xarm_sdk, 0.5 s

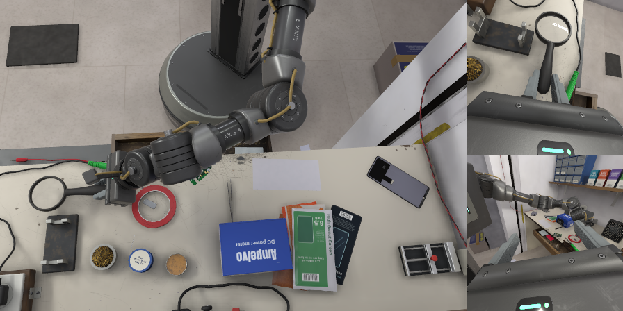R 474 -67 298, -16 98 -7, 94 17 30, 110. L 728 248 51, 47 -47 -75, -71 -71 0, 24. Camera 721 577 849, -31 -18 -93, -64 76 7
right.set_servo_cartesian([474.2, -66.7, 297.9, 103.1, -72.2, 176.7])
right.set_gripper_position(850)
left.set_servo_cartesian([727.6, 247.9, 51.2, -179.9, -41.8, -44.9])
left.set_gripper_position(185)

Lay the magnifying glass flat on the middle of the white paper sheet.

right.set_servo_cartesian([474.0, -66.7, 298.0, 103.1, -72.2, 176.7])
left.set_servo_cartesian([722.4, 253.0, 76.2, -180.0, -42.0, -44.9])
left.set_gripper_position(0)
